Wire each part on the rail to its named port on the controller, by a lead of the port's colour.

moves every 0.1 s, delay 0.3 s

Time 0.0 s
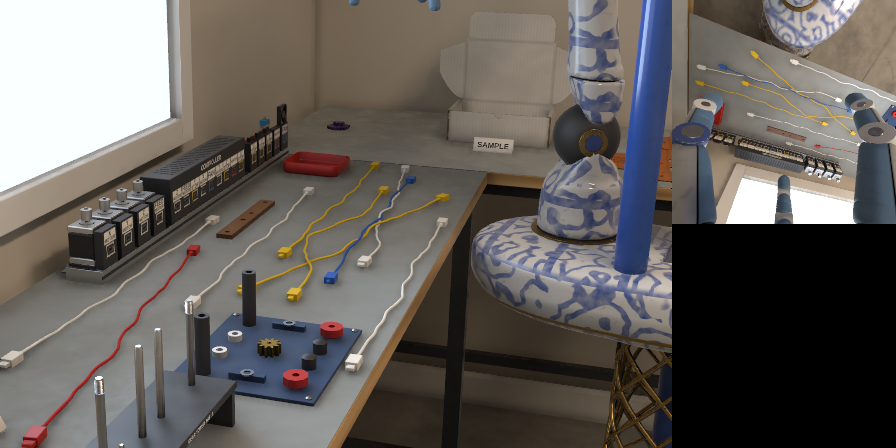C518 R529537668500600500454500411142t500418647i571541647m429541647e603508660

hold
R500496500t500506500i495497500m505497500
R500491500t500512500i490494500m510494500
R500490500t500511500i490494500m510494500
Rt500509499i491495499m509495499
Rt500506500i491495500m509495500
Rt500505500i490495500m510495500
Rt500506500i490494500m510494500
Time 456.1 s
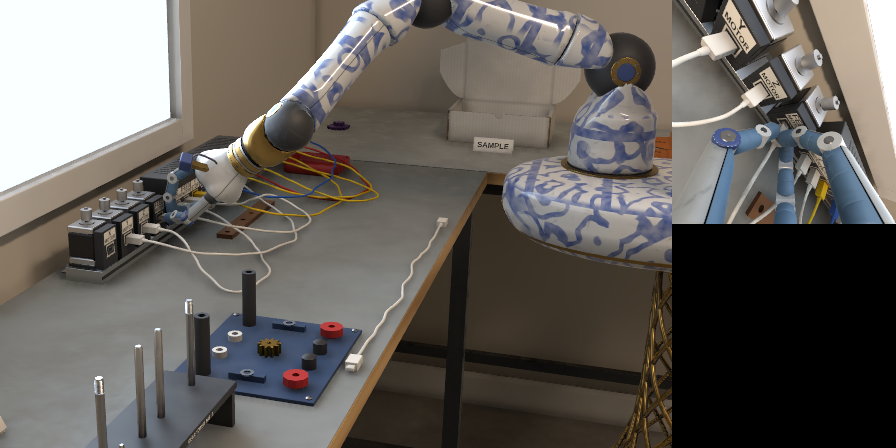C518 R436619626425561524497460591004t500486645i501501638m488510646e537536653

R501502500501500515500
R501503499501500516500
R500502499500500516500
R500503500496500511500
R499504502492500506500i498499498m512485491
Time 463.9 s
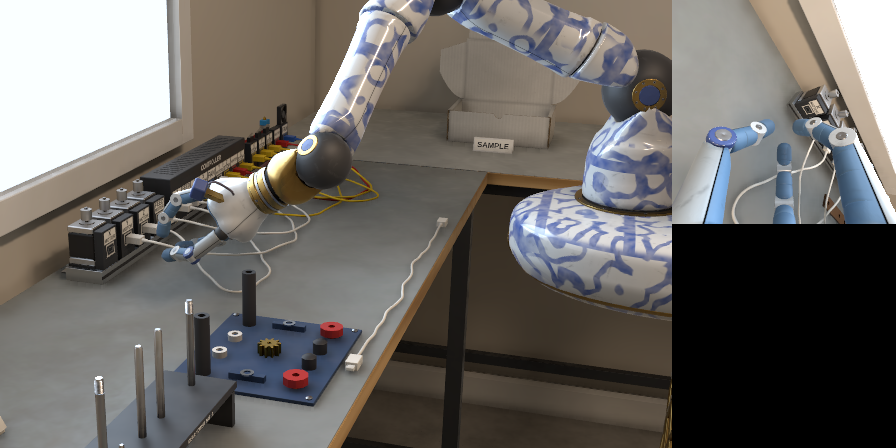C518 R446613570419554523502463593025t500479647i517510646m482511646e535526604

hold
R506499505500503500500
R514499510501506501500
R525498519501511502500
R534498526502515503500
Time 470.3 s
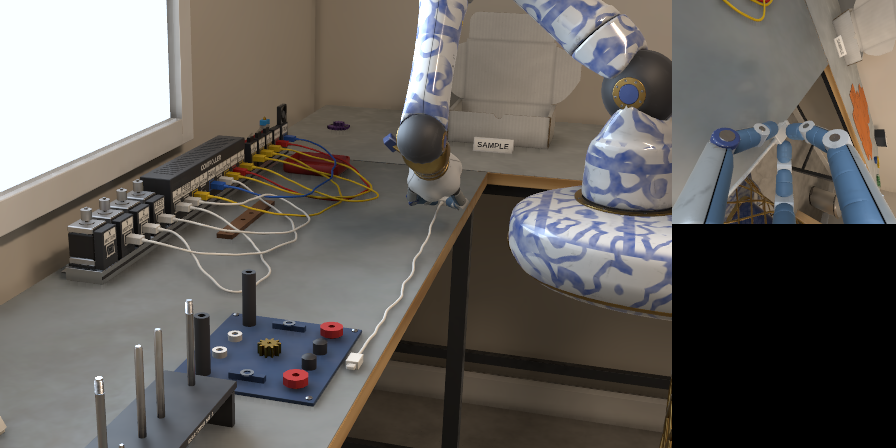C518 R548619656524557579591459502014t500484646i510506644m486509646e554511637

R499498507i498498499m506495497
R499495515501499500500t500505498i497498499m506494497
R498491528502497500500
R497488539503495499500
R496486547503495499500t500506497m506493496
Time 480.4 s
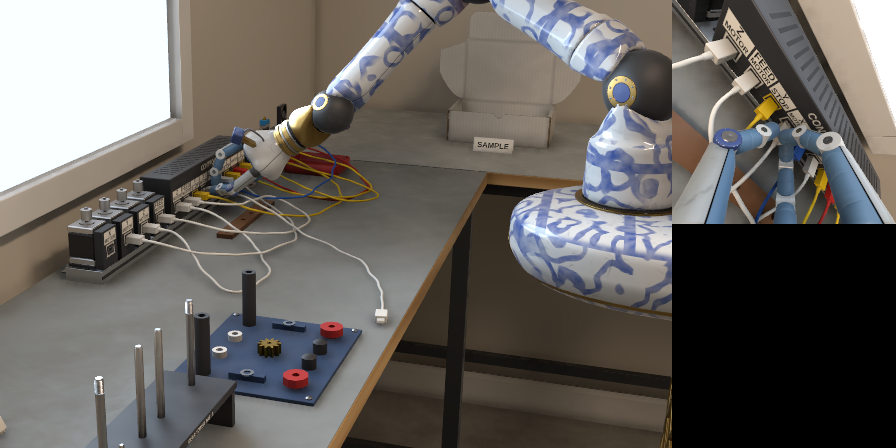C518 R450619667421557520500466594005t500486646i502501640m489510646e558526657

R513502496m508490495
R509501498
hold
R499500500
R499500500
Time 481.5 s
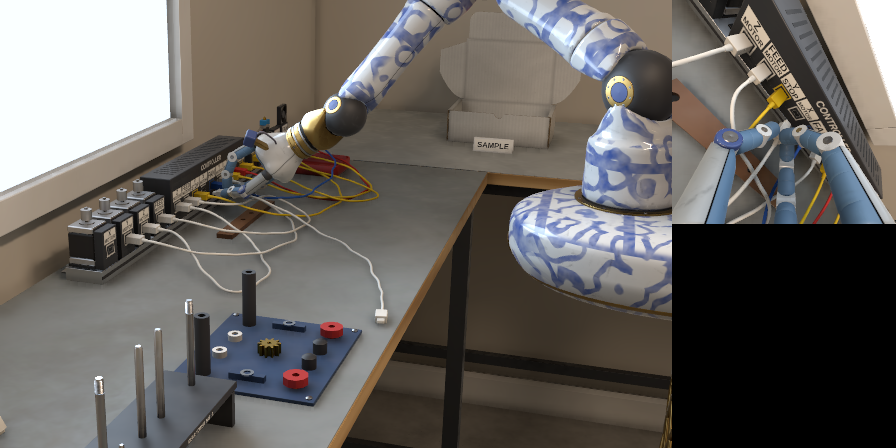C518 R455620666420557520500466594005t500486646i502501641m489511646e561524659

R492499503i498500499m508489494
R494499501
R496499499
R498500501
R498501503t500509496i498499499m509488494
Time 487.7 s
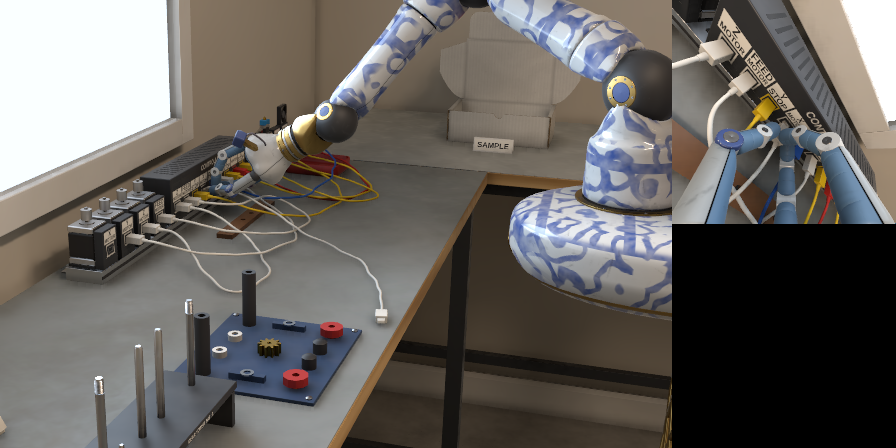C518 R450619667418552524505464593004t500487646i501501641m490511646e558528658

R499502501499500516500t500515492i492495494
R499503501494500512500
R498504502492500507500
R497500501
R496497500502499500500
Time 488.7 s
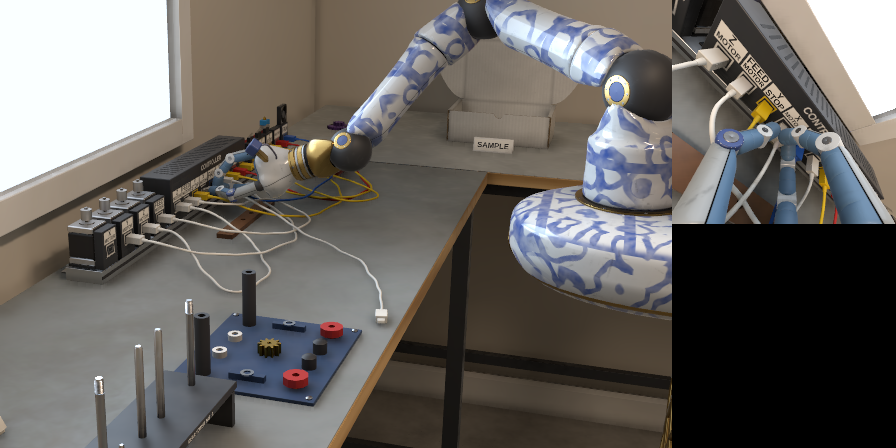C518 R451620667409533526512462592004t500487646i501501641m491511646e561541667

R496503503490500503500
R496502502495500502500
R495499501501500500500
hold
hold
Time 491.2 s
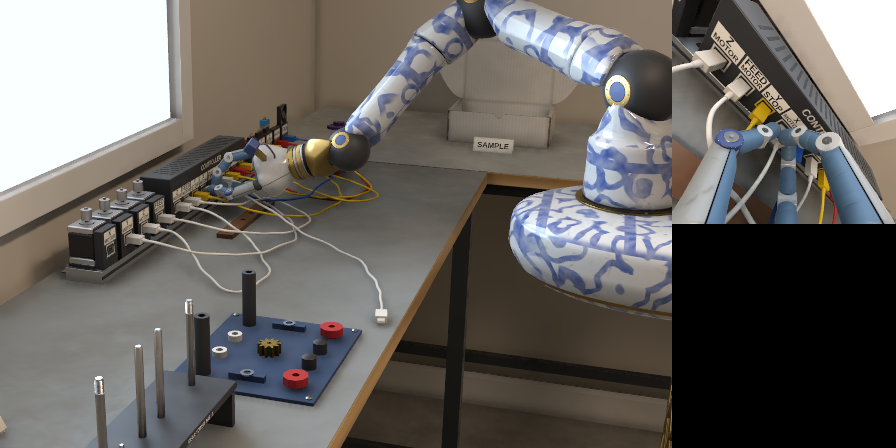C518 R450619667409532524513468594003t500487646i501501640m492512646e562541668

R493499501507499499500
R493502500510500498500
R494504500511500498500
R493504500510500497500
R494501501505500499500
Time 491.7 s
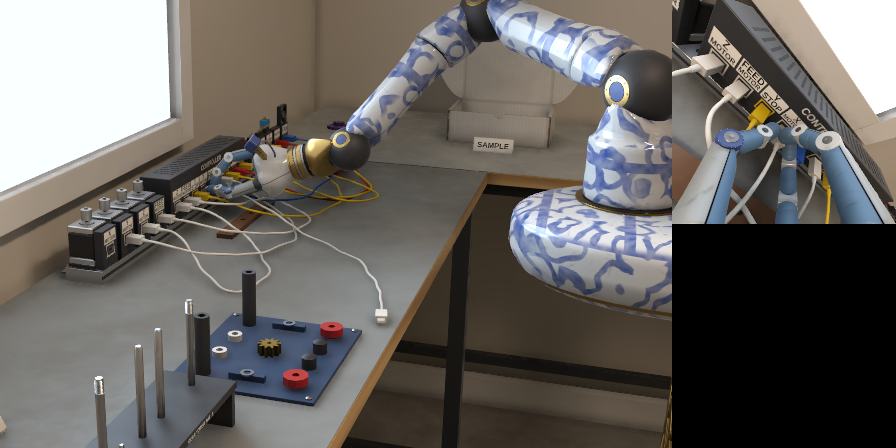C518 R450619667408532522513471595004t500487646i502500641m493512645e564543670

R494497501498500500500
R495498502494500501500
R496500502493500502500
Rt500510495i497498498m509487492
Rt500511495i496498498
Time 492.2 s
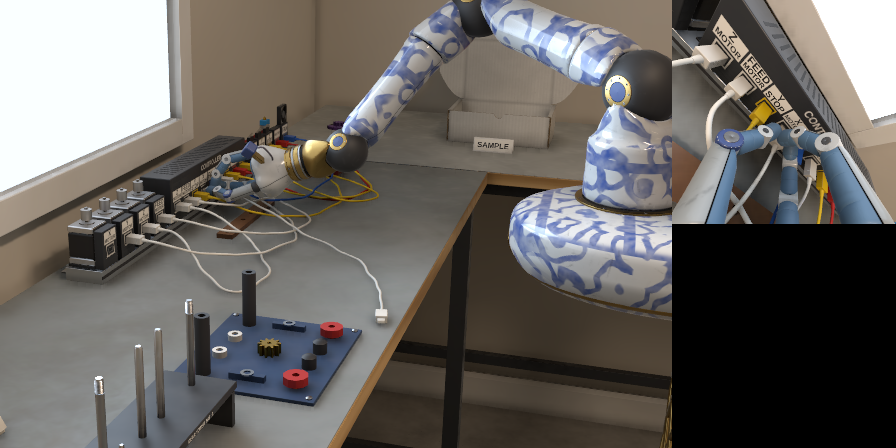C518 R449619668409533525512464592001t500488645i499500639m495512645e561541667

Rt500512494i495497497m510486491
Rt500513493i494497496m511485490
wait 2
R501497500t500512494i495498497m511489491
R502493500t500505498i502502502m504494497
R502491500t500498501i511506506m496499501
R501492499t500496501i514508507m493500502
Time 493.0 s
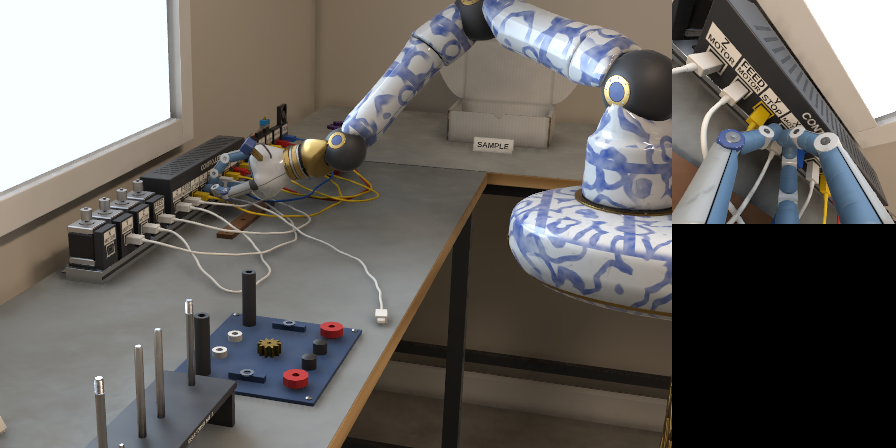C518 R448619668408532524513469594000t500489645i499499640m496510644e562542668

hold
Rm494497501
hold
hold
R504499499502502500500t500497500i503502500m497500500
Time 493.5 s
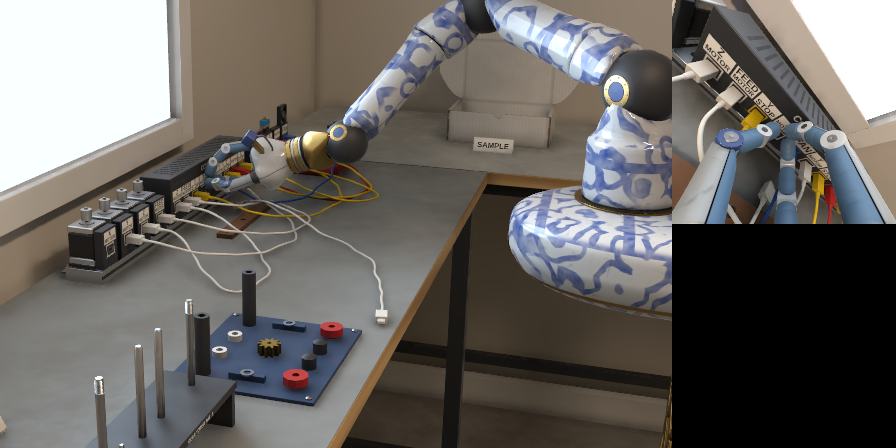C518 R449616668408533524513469594011t500486646i511506646m491511646e563539668

R508498499505503499500t500493500i506503500m494503500
R510497499507504498500
R510498500507505498500i504502500
R509504499504503498500
R507509499
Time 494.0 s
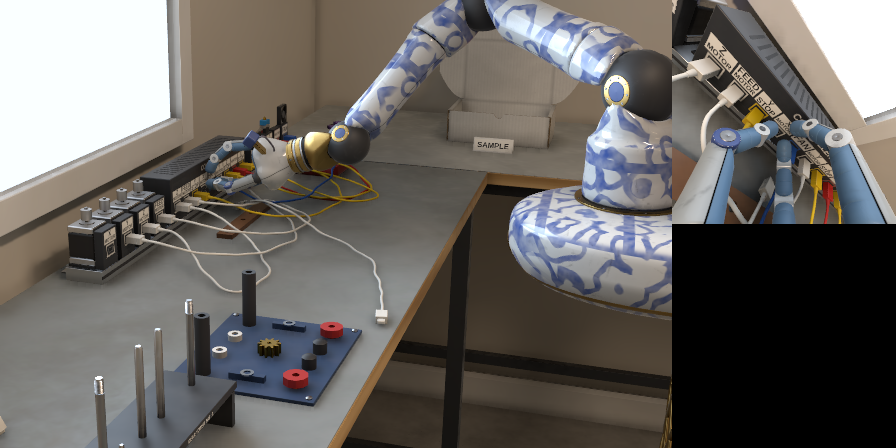C518 R451616667409532527515464592022t500481646i516509647m484509646e562536666

R504507500
hold
R500500500
hold
hold
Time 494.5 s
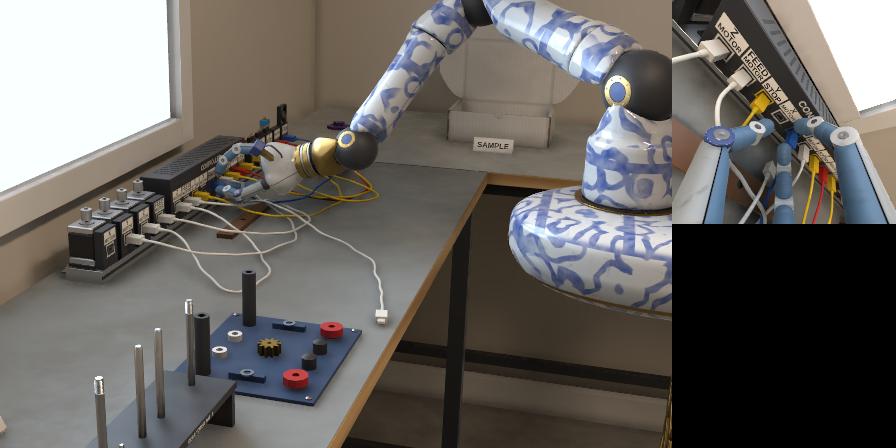C518 R454618667411533532517460590028t500478646i519511647m481511647e561536665

R504497499500503498500t500504500i496498500m504498500
R508494497500506496500t500510496i487493494m513493494
R515492494499509494500t500501500i498499500m502499500
R520493493498511491500t500506498i492496496m508495496
R524496493498512490500t500516492i481489487m519489487
R526500492498513490500t500501500i499499500m501499500e498479484
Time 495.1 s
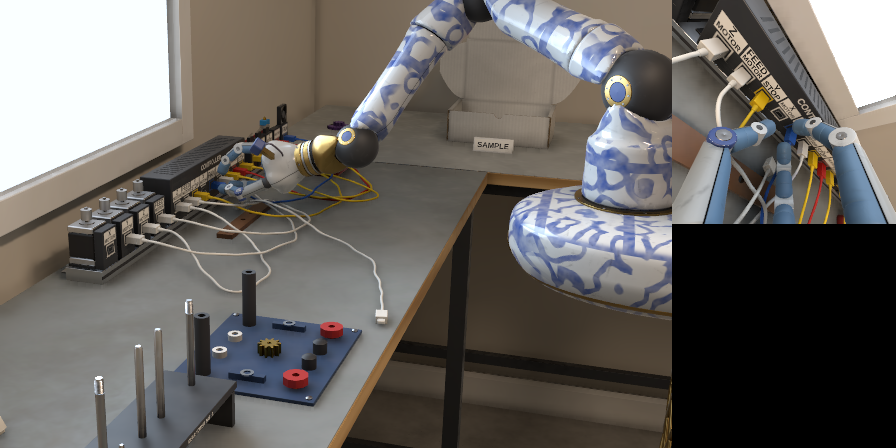C518 R456617667413535535520459589019t500482646i515509646m485509646e560533663

R527502493497513490500t500493504i508505505m492505505
R527503493496512490500
R522502494497510492500t500496502i506504503m494504503
R516501496498508494500
R508501498
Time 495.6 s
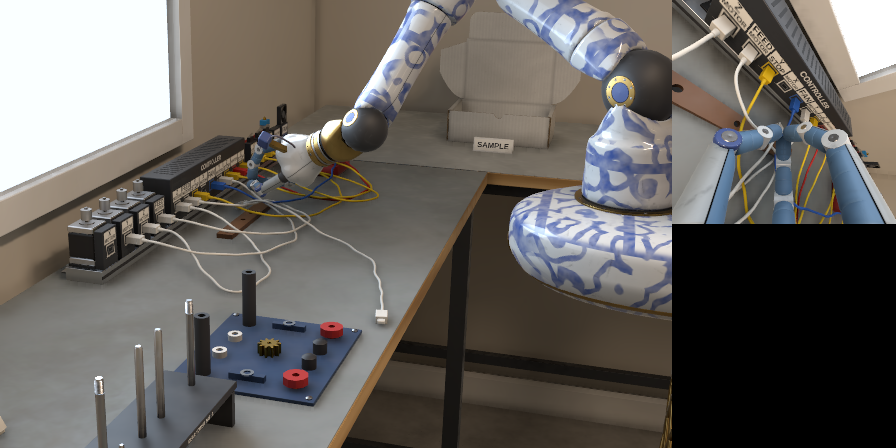C518 R469616663429550550531459586007t500487644i509505643m491505643e559522655

R503500499
hold
hold
hold
R498503502t500502499i498499499m502499499
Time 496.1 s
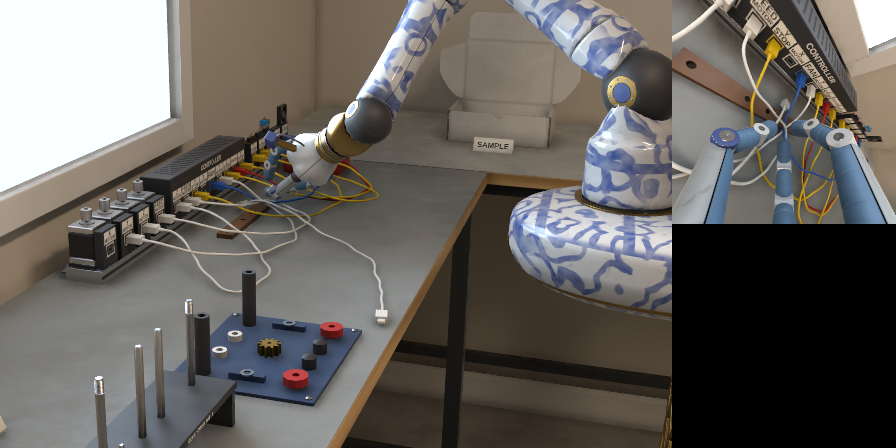C518 R476617661439557555537459583019t500483646i515509646m485509646e559517651

R496507504t500508497i491494495m510494495
R494511506t500502499i497498499m503498499
R494513507t500507497i490494495m510494495
R495514506t500496502i504503503m495503503
R496512504
R497509502
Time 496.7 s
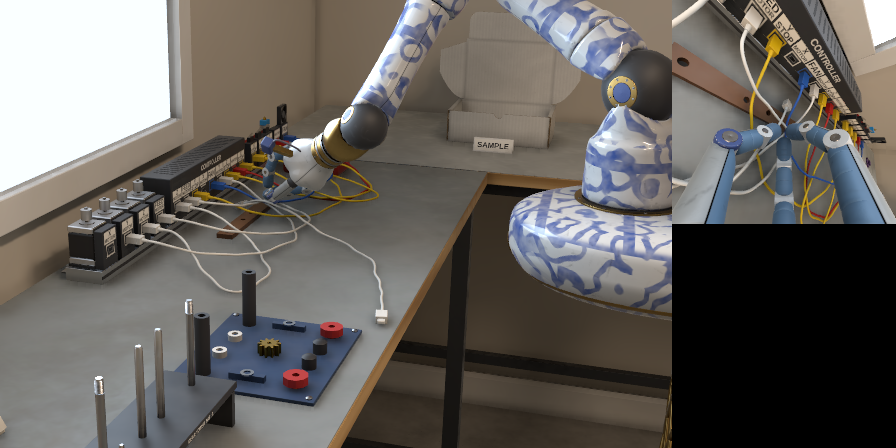C518 R474620663439557555537459583007t500487645i510506644m491505644e558520652

R498506501
R500504500
hold
hold
hold
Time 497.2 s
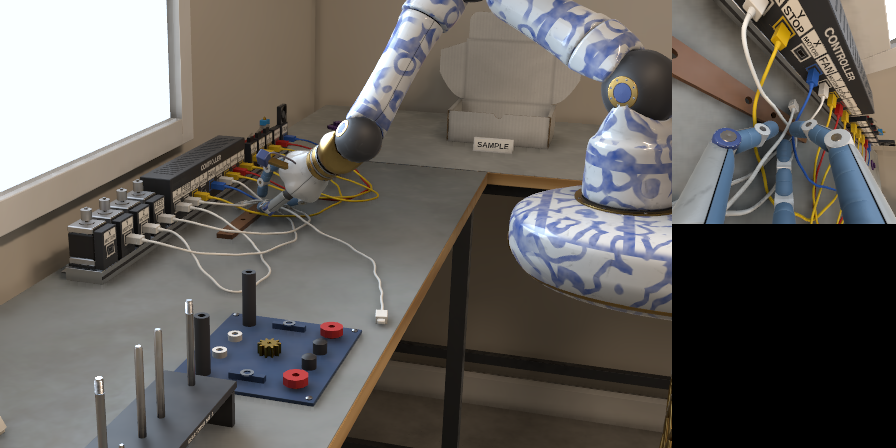C518 R473625665439557555537459583016t500484646i513508646m486508647e555525653

Rt500505500i496497500m504498500
hold
Rt500505500i496497500m505497500
Rt500505500i495497500m505497500
Rt500505500i495497500m505497500
Rt500505500i495497500m505497500
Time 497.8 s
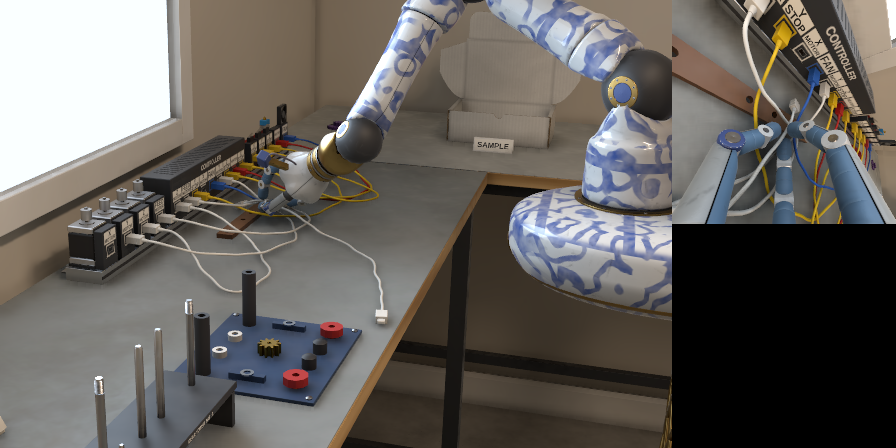C518 R473625665439557555537459583009t500488647i511506647m489507647e555525653

Rt500506500i494496499m505497500
Rt500507499i493496498m506496499
Rt500504498m504498498
Rt500509495i489494494m510494494
Rt500514493i484491490m516491490
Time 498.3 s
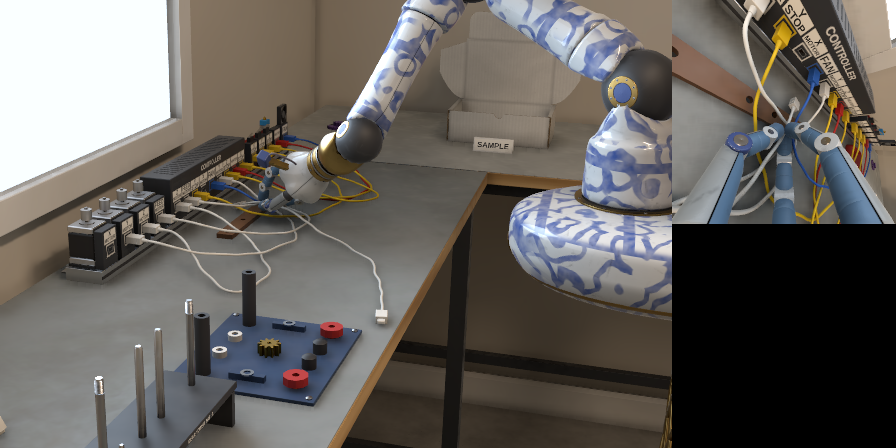C518 R473625665439557555537459583002t500492649i508505649m492505649e555525653

Rt500517491i480489487m519489487
Rm519489488
hold
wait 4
R500499500500498500500
R501498498500495500500
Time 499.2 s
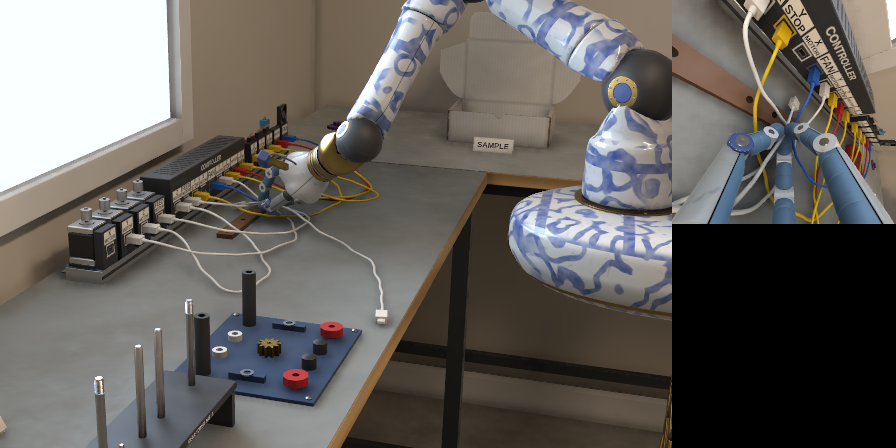C518 R473625665439557555537459583001t500492649i507504649m493504649e555525653

R502496496500492500500
R503495494500488500500e514493510
R504492494500486500500e518491512
R504489494500486500500
R503486495500489500500
R501482497499493500500
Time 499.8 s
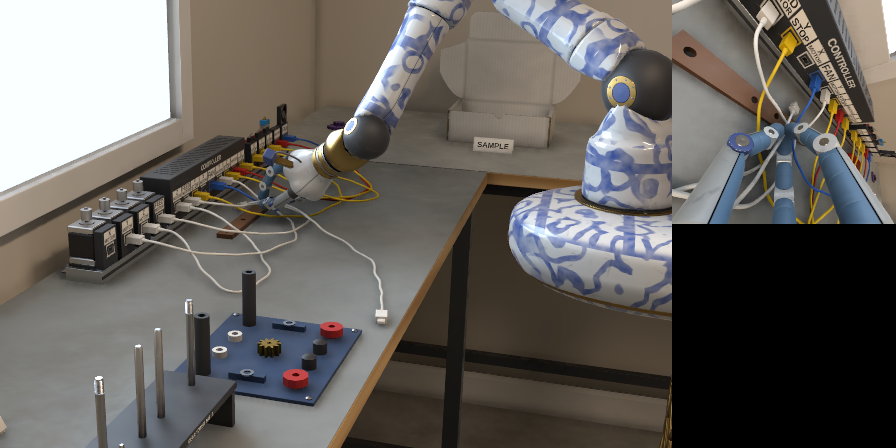C518 R473624663434557548528459587001t500492649i507504649m493504649e558523655

R501478498499496500500
R502476499
R504476499500501500500
R507476499500505500500
R508478499500506500500
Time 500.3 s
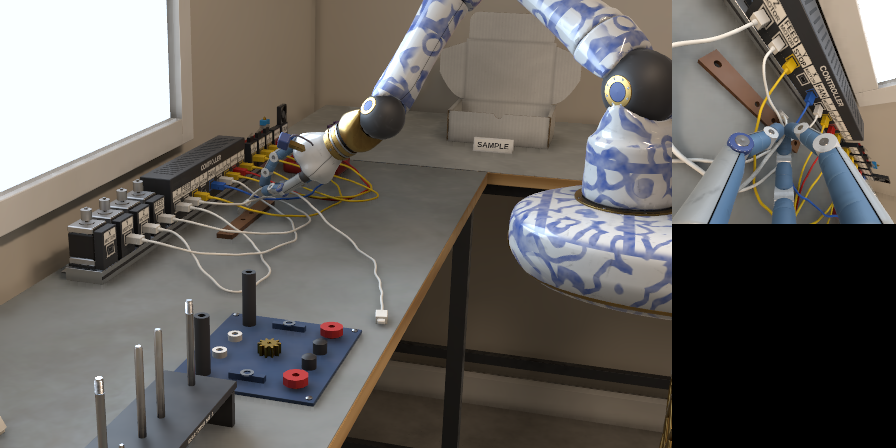C518 R474616661427557536513459590001t500492649i507504649m493504649e566516657

R507482499500505500500
R504489500500504500500
hold
R500499500
hold
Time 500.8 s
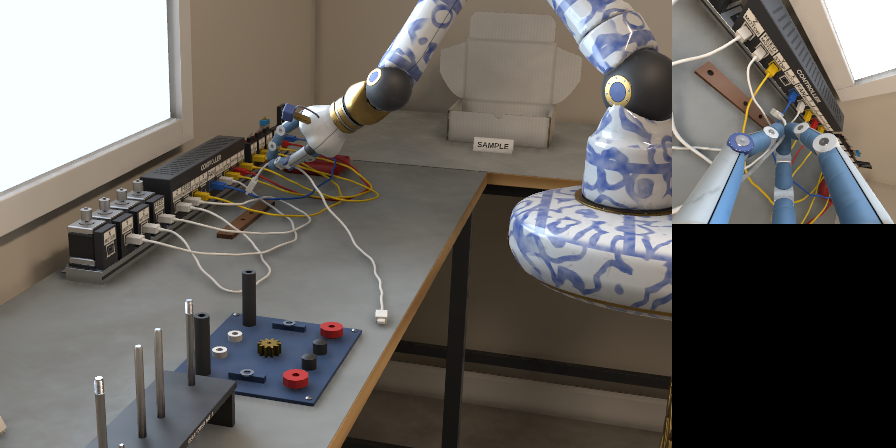C518 R477605660429557540518460590001t500492649i507504649m493504649e571505650

hold
hold
hold
hold
R507500502500503500500
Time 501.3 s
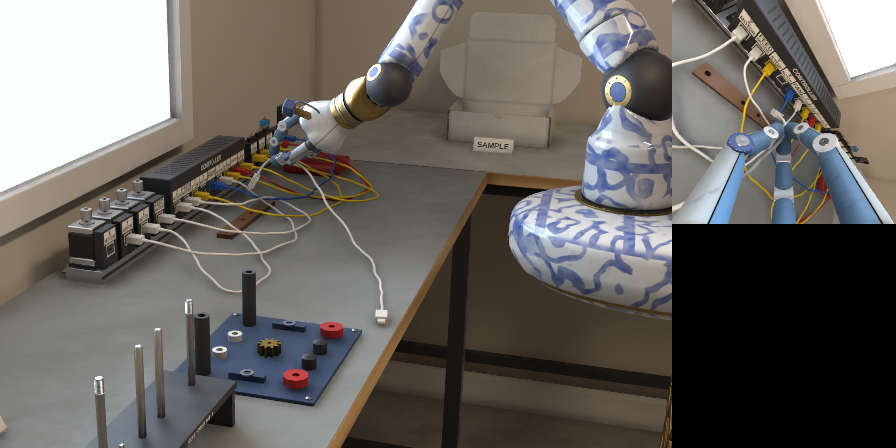C518 R478603660430557542520459589001t500492649i507504649m492504649e571504649

R515500505500507500500
R525501508501513500500e502495496
R533501511500518500500e502495495
R538502512500520499500e502494494
R540502513500521499500
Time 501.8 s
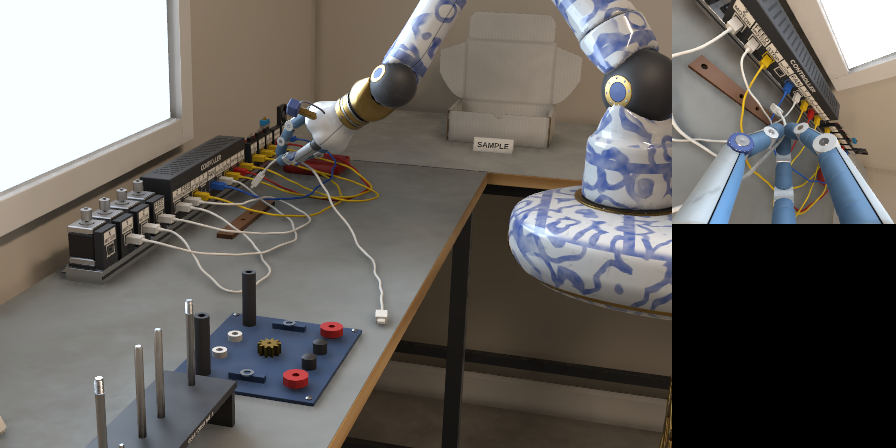C518 R484604662434557549529459587001t500492649i507504649m492504649e572503648

R539502513501521500500
R539503512501521500500
R537507510500521499500
R535509508500522499500
R535512507500522500500e490510504
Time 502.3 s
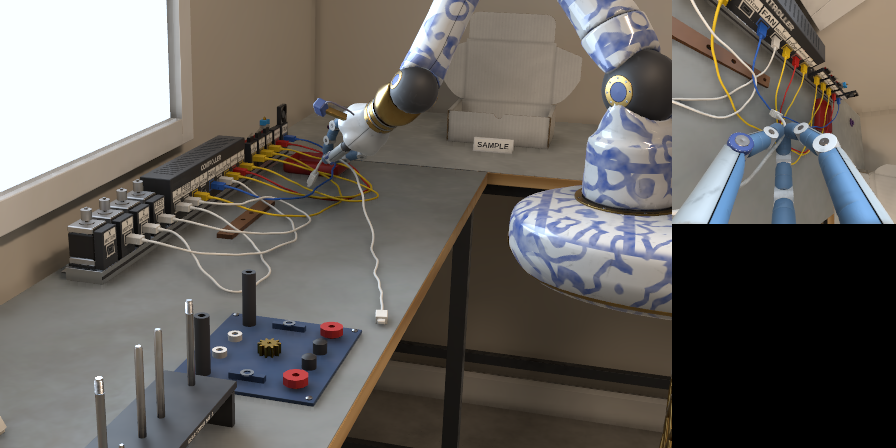C518 R502605668453557567555459573001t500492649i507504649m492504649e572501645

R534513507500522500500
R534513508500521500500
R532512506500520499500
R529513504500518499500
R523515501500515499500
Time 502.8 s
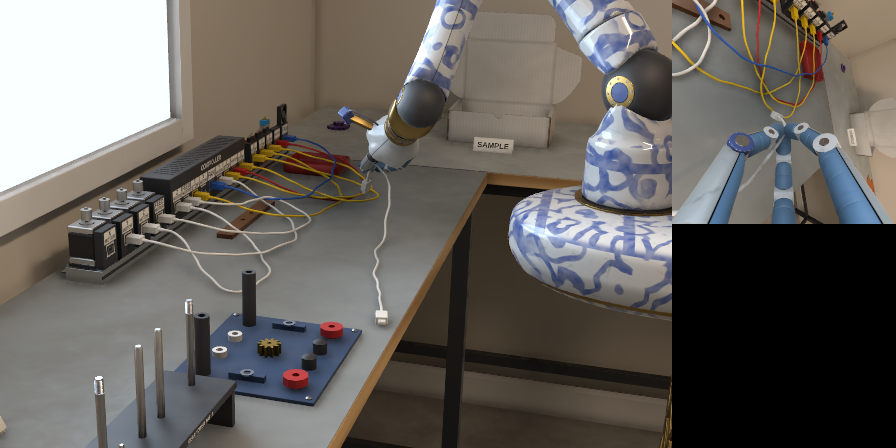C518 R521610672480558579578460549001t500492649i507504649m492504649e569503646

R514518497500510500500
R506520493e485521507
R502521491
R501521491
R500518492
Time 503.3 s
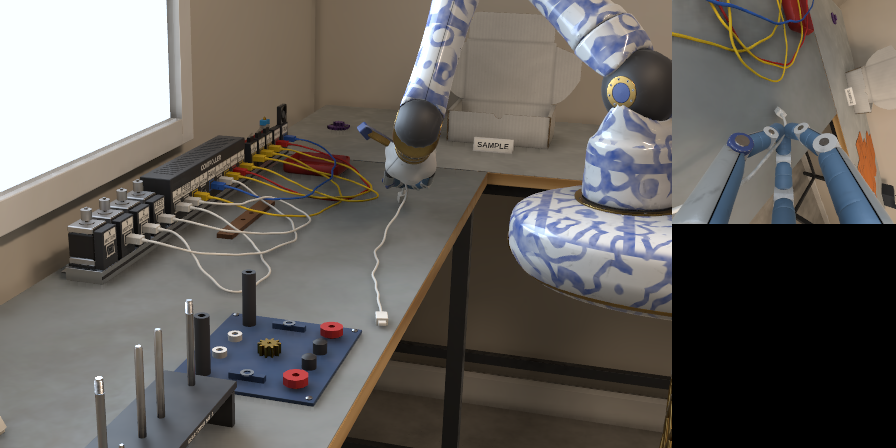C518 R534619672501558582587459527001t500492648i507504649m492504649e562512649

R499516493
R500511495
R500507497
hold
hold
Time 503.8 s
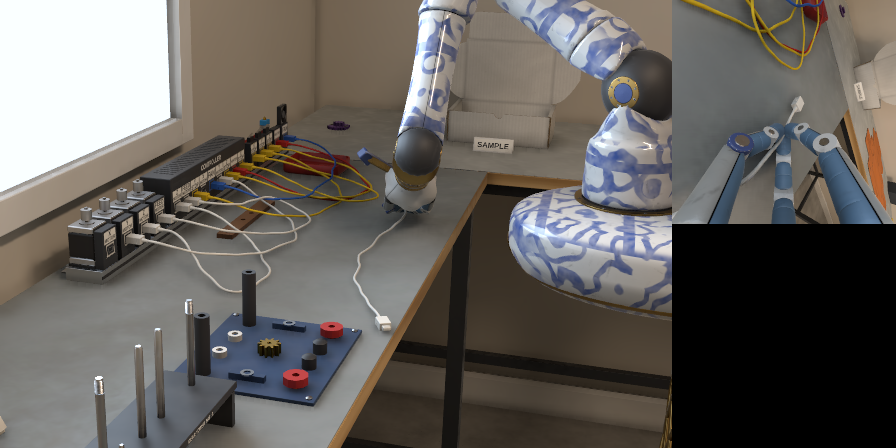C518 R534628668501558582587459528001t500492648i507504649m492504649e555521650

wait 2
Rt500513493i484490490m516491490
Rt500502496i496497494m505498495
Rt500490498i507504497m493505498
Rt500487498i511506498m490507498
Rt500486500i512507500m488508500
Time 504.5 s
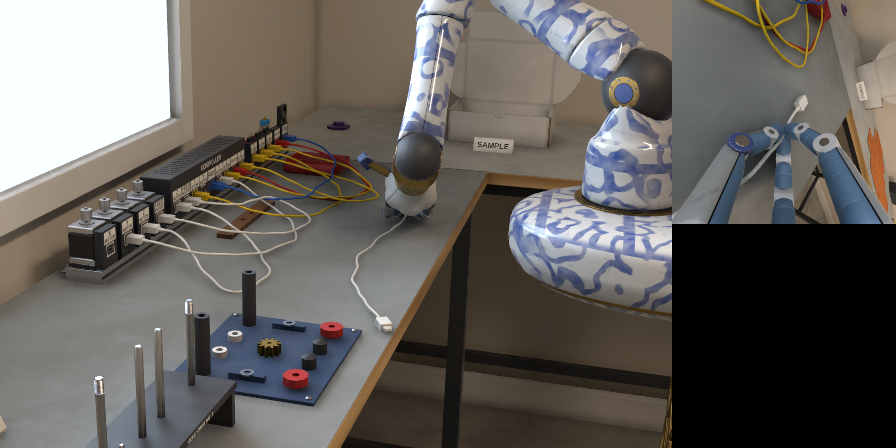C518 R534629668501558582587459528001t500492648i507504649m492504649e555521650

Rt500494500i508504500m492505500
Rt500496501i503502500m497502500
hold
Rt500499501i498499500m501499500
Rt500505498i491495496m508495496
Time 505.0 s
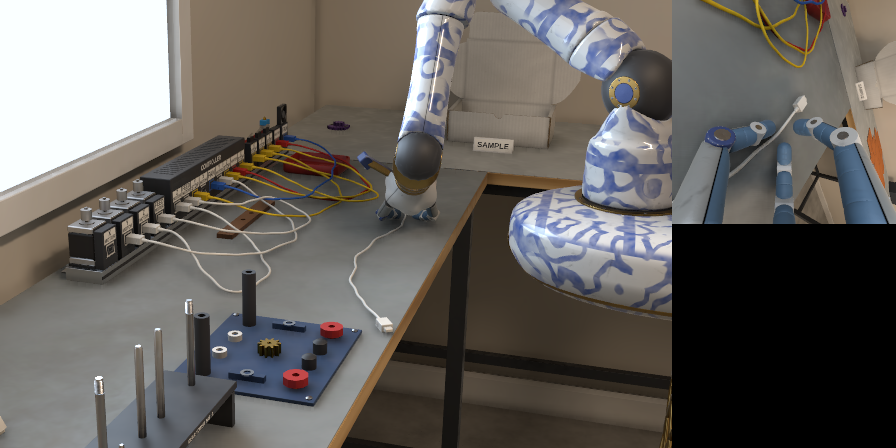C518 R534629668501558582587459528025t500480645i519510646m482511646e555521650

Rt500510496i485491493m514491493
Rt500497501i502501501m498501501
R500498500t500494503m493504504
R500496500
R500492501
R500489504
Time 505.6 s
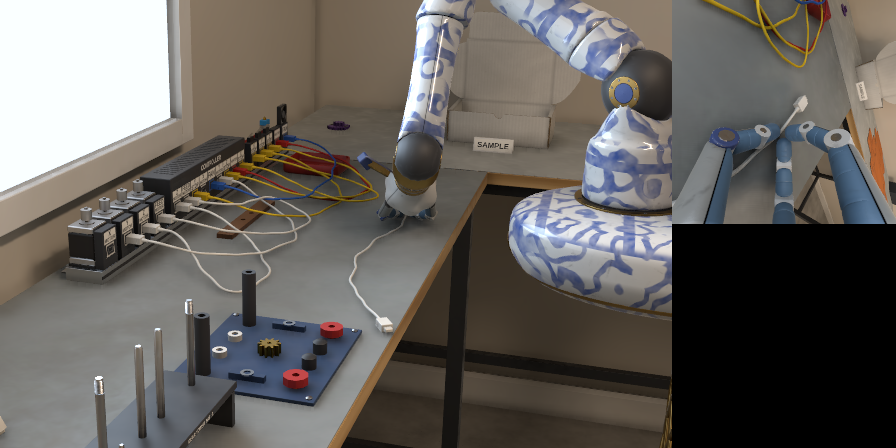C518 R534629668501558582587459528012t500484644i511507644m489507643e555521650

R500489508
R500491512
R500494512e509496506
R500496510
R500499506
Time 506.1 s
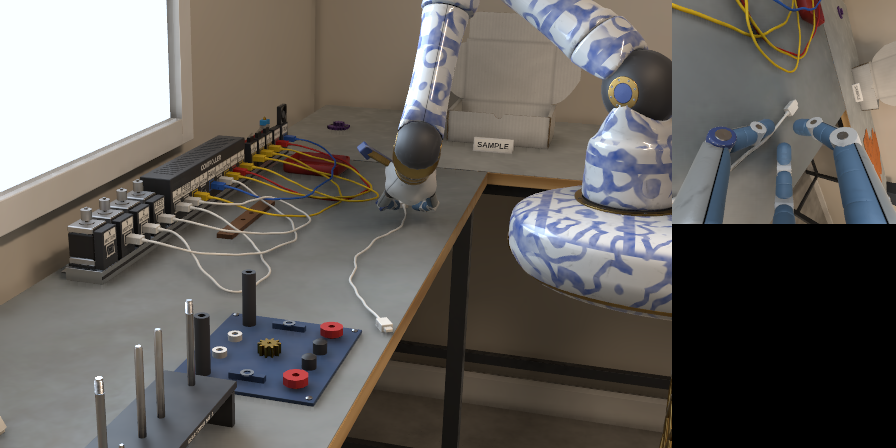C518 R534624670501558582587459528026t500479647i518510646m482510647e557517649

hold
R500500501
hold
hold
hold
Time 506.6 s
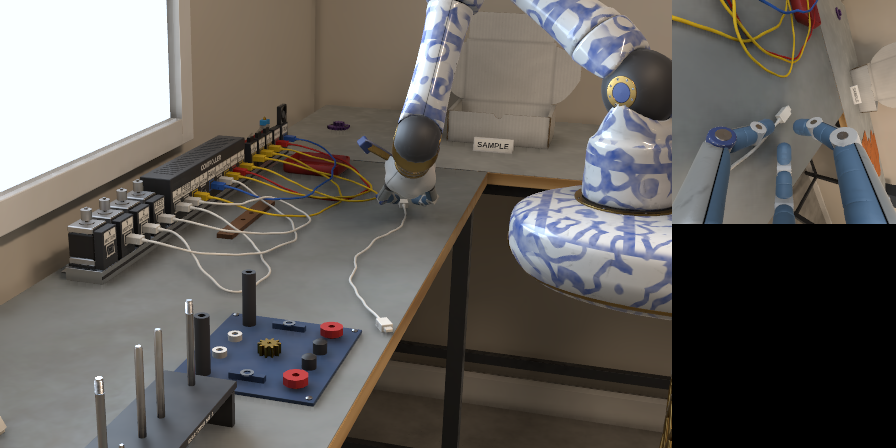C518 R534623674501558582587459528026t500479647i518510646m482510647e560516651

R500501505
R500502512
R500504519
R500506522500499500500
R500509518
R500510510
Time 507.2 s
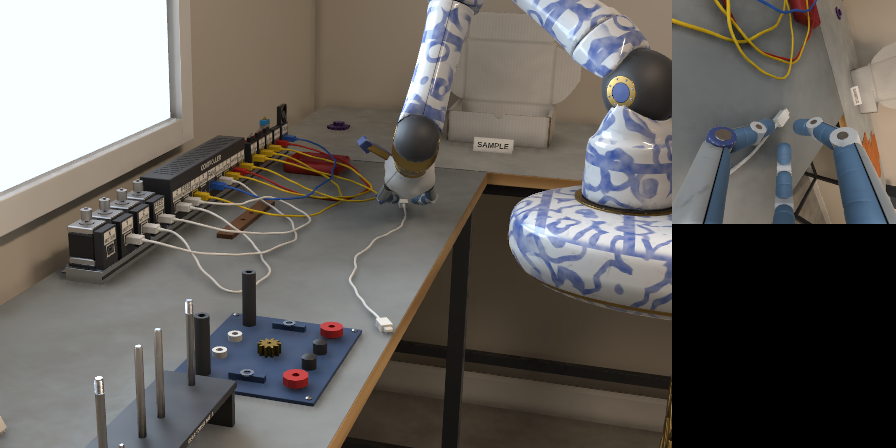C518 R534624679501558582587459528026t500479647i518510646m482510647e562516653

R499509504
R500508502
R500504501
hold
Rt500498501
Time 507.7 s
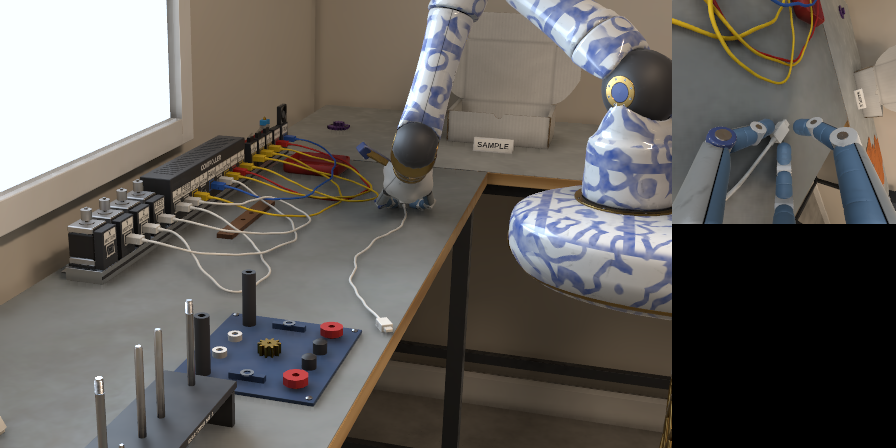C518 R534628684500558582587459528025t500480647i518510646m482510647e562519655

R501502500500500499500t500497501m499499500
Rt500501501i498499500m502498500
R501503500t500503501i496498500m503497500
Rm503497500
R501503500t500501499i496498498m503497498
R501504501t500503498i494496497m507494496
Rt500506497i491495495m510492494
R501502500
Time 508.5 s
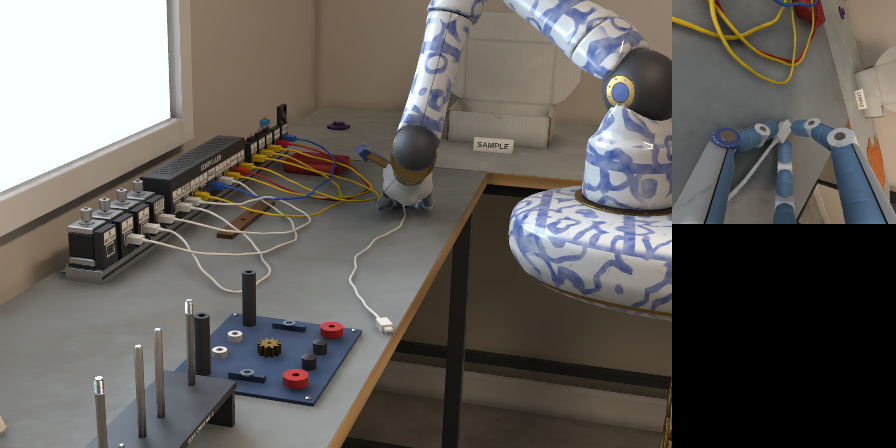C518 R533629684500557582587459528018t500484646i515509646m485510647e561520656

R502499500
R502495500
R501487500m507491496
R500480499t500503499i503501502m502493498e511483496
R500477500t500502499i506503503m499495499e513482496
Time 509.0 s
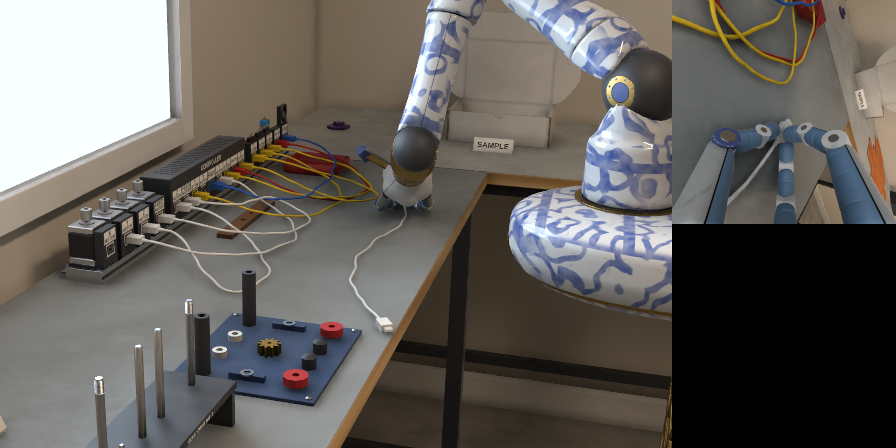C518 R534629684500557582587459528009t500486645i506504642m488510645e561520656

R500479500
R500487500
Ri501501501m502496499
hold
hold
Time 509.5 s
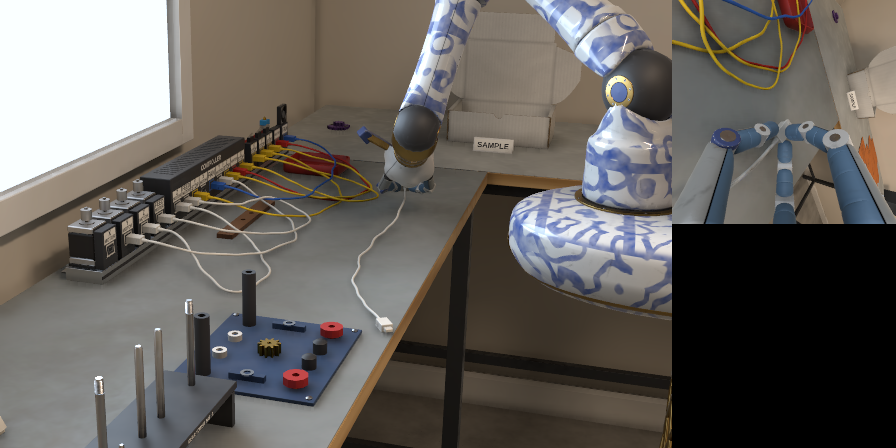C518 R534620684500558582587459528013t500484646i510506644m486509646e566512653

R494495501501497500500t500504498i498499499m506495497
R488490503501494500500
R478481506502489500500i497498499m507495497
R470474508503485501500
R465470509504482501500
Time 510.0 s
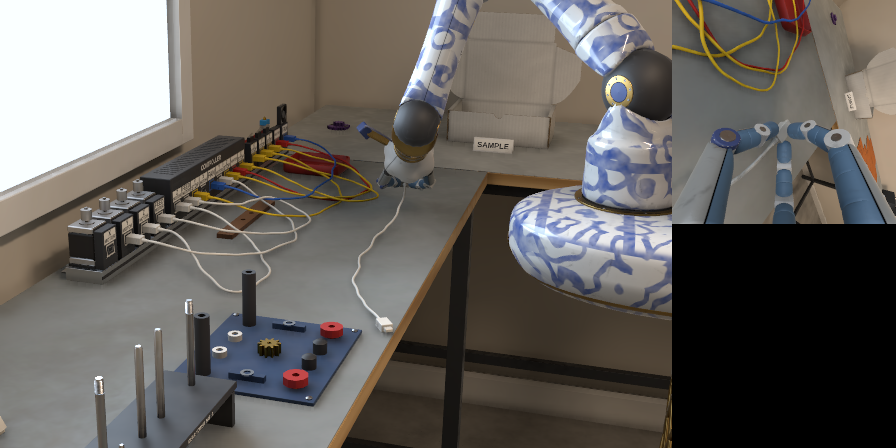C518 R532618684498557582586459530014t500485646i511506644m486509646e567510652

R463469509504481501500t500506498i498499499m506493497
R461472505503481501500t500508497i497498498m507492495e515487495
R461479499502480501500t500509496i495497497m508491494
R463488493501480501500t500510496i495497497m510490493
R462494486501479501500t500511495i495497497m511488493
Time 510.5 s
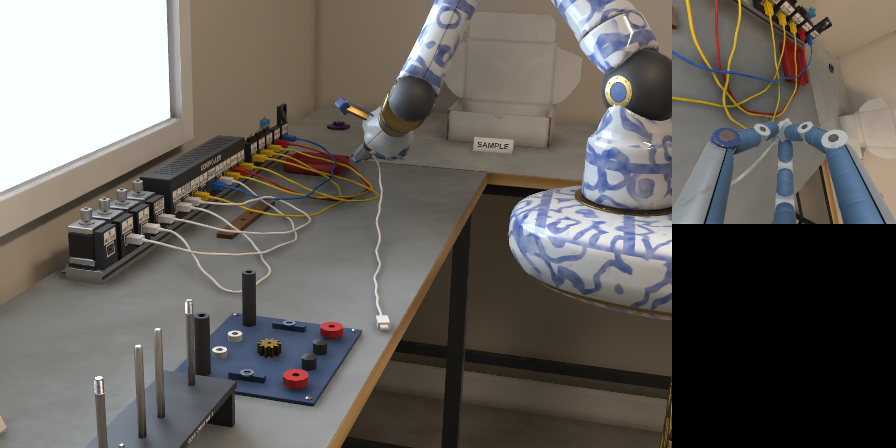C518 R517606688478553582576457548011t500485646i508505643m487509646e572503648

R462497483500480501500i496498497m511487492
R462498482500480500500
R462499482499480500500i499499499
R462500482499479500500
R462504481499480500500
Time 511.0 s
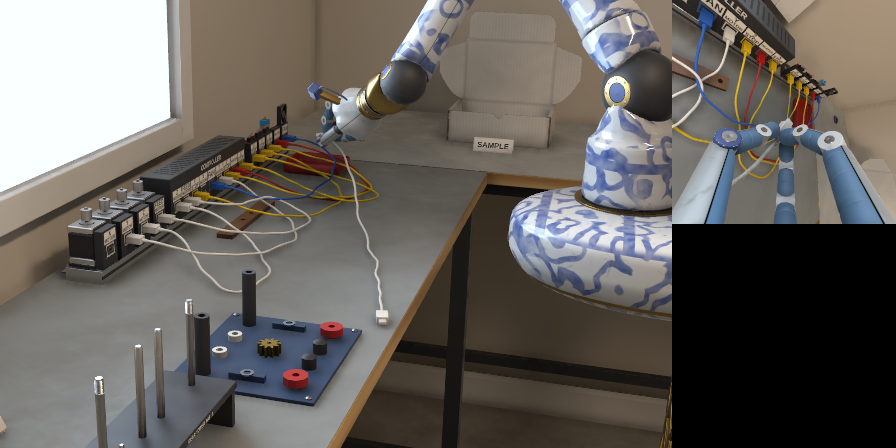C518 R496599684450551570556456571005t500486646i502501640m489510646e574501647

R462510480499482500500e491517514
R463519477497485499500m510485492
R464526476496486498500
R466530478496487498500
R470530483496488498500
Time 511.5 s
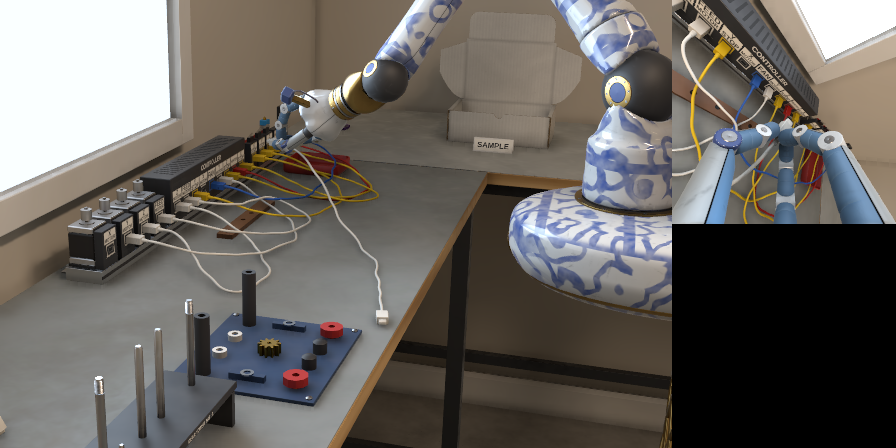C518 R476600675430552550529457585005t500486646i502501639m489510646e571505651

R476526492496489497500
R481522498497490497500
R487516501498493498500
R492510502498495498500t500511494m509484492
R497504501t500509495i502502502m507486494
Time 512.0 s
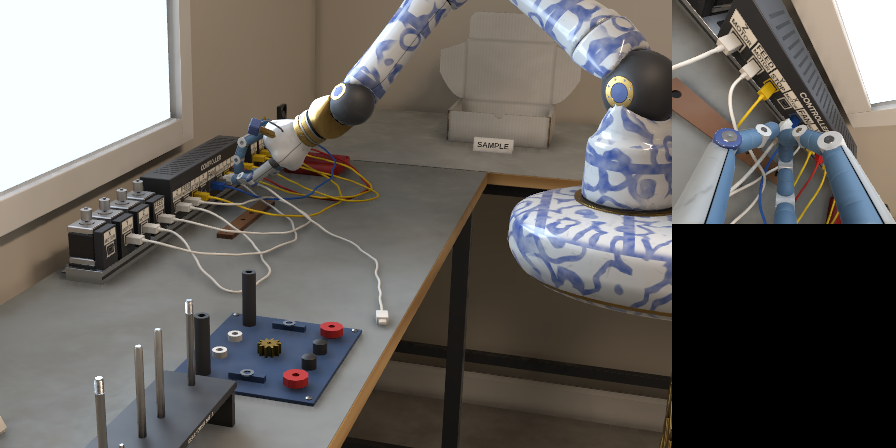C518 R458615665424558529505462592005t500486646i502501639m488509646e561521656

Rt500508496i503502502m504488495
R500500500t500505498i507504504m502492498
hold
Rt500505498m504493497
hold
